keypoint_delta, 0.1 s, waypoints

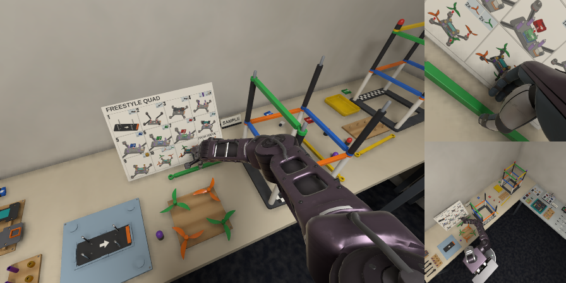R -57 681 513, 0 100 0, -39 0 92, 28, tips 13 19 105, 18 59 105, 3 60 105, -10 60 102, -23 61 91. Base. Head -23 47. Camera 1480, 0 73 68, 100 0 0

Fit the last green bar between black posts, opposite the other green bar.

R499510502501500498501500498t500500500i500501499m499501499l500500500 B500501500 E500501
